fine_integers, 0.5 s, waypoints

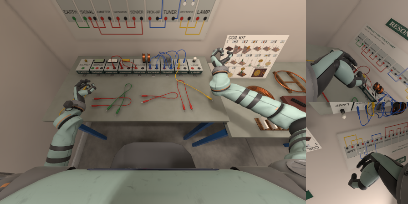R 583 -361 272, 61 -64 48, 76 63 -13, 11, tips 15 23 90, 14 57 92, 6 37 62. L 434 291 200, 76 -65 0, -65 -76 -1, 11, tips 15 -23 90, 14 -57 91, 5 -37 62. Base. Head 0 55. Camera 105 0 577, 50 0 -87, 0 -100 0
58303,-36116,27200,3612,10518,-8606,1148,1460,2258,9019,1437,5670,9156,560,3662,6199,43395,29069,19974,18111,-6729,18148,1140,1456,-2276,9013,1429,-5684,9117,536,-3668,6225,0,0,0,6,9616

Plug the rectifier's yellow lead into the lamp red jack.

54262,-41302,16110,17393,14465,-3585,1105,1455,2272,9009,1438,5671,9151,560,3668,6192,43379,29068,19950,18111,-6744,18158,1152,1448,-2286,9012,1376,-5740,9095,536,-3676,6159,-14,-18,0,1,9595
